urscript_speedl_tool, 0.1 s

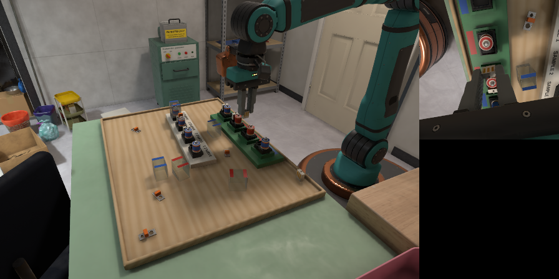R 100 319 656, 0 100 0, -88 0 -48, 19. Camera 1263, 0 54 84, 100 0 0

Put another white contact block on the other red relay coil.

speedl(in_tool([0.026, 0.003, 0.034, 0.01, -0.03, 0.10]), a=5)
rq_move(225)
